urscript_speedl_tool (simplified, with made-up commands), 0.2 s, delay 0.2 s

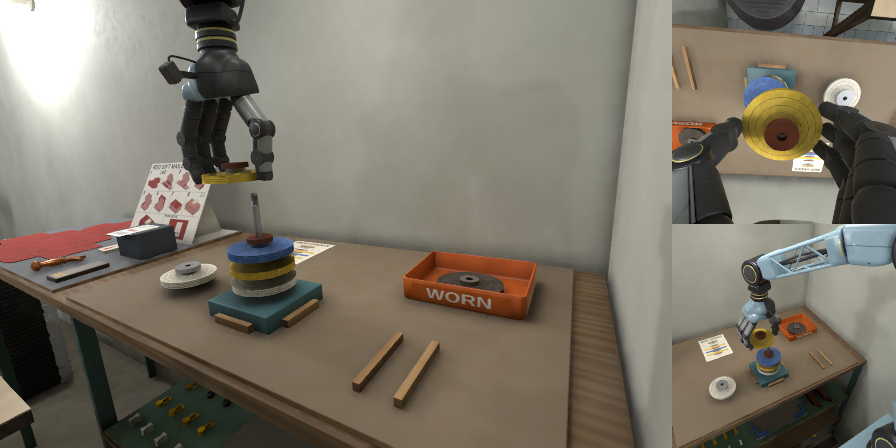R -172 25 586, 0 100 1, -84 -1 55, 105, tips 0 -68 176, 30 54 178, 0 60 178, -30 54 178. Base. Camera 278, -2 22 98, 100 7 0

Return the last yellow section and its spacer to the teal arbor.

speedl(in_tool([0.000, -0.023, 0.038, 0.00, 0.00, 0.00]), a=5)
rq_move(104)
set_thumb([0.000, 0.000, 0.000])
set_index([0.000, 0.000, 0.000])
set_middle([0.000, 0.000, 0.000])
set_ring([0.000, 0.000, 0.000])
set_base([0.000, 0.000, 0.00])
